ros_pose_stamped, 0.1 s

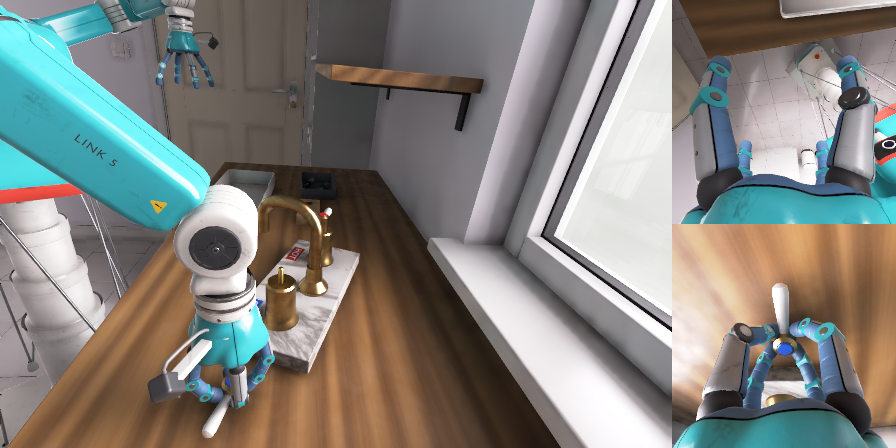R 154 -707 21, 0 -1 -100, 25 97 -1, 20, tips 0 -15 123, 17 0 123, 0 18 123, -16 0 123. L 412 74 299, 0 0 -100, 0 -100 0, 126, tips 0 73 123, 73 0 123, 0 -73 123, -73 0 123. Base. Camera 46 -966 379, 63 64 -44, 74 -67 9
right_pose: {position: {x: 0.1543, y: -0.7070, z: 0.0211}, orientation: {x: 0.126, y: 0.992, z: -0.004, w: 0.001}}
right_gripper: {position: 0.0202}
right_thumb: {thumb_x: 0.0000, thumb_y: -0.0154, thumb_z: 0.1230}
right_index: {index_x: 0.0173, index_y: 0.0000, index_z: 0.1226}
right_middle: {middle_x: 0.0000, middle_y: 0.0182, middle_z: 0.1232}
right_ring: {ring_x: -0.0161, ring_y: 0.0000, ring_z: 0.1231}
left_pose: {position: {x: 0.4121, y: 0.0740, z: 0.2985}, orientation: {x: -1.000, y: 0.000, z: 0.001, w: 0.000}}
left_gripper: {position: 0.1261}
left_thumb: {thumb_x: 0.0000, thumb_y: 0.0727, thumb_z: 0.1231}
left_index: {index_x: 0.0728, index_y: 0.0000, index_z: 0.1231}
left_middle: {middle_x: 0.0000, middle_y: -0.0728, middle_z: 0.1231}
left_ring: {ring_x: -0.0728, ring_y: 0.0000, ring_z: 0.1231}
base: {forward: 0.0000, left: 0.0000, turn_left: 0.000}

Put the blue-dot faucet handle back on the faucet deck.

right_pose: {position: {x: 0.1543, y: -0.7067, z: 0.0371}, orientation: {x: 0.126, y: 0.992, z: -0.004, w: 0.001}}
right_gripper: {position: 0.0051}
right_thumb: {thumb_x: 0.0000, thumb_y: -0.0083, thumb_z: 0.1196}
right_index: {index_x: 0.0077, index_y: 0.0000, index_z: 0.1179}
right_middle: {middle_x: 0.0000, middle_y: 0.0060, middle_z: 0.1179}
right_ring: {ring_x: -0.0062, ring_y: 0.0000, ring_z: 0.1186}
left_pose: {position: {x: 0.4121, y: 0.0741, z: 0.2985}, orientation: {x: -1.000, y: 0.000, z: 0.000, w: 0.000}}
base: {forward: -0.0001, left: 0.0000, turn_left: 0.000}
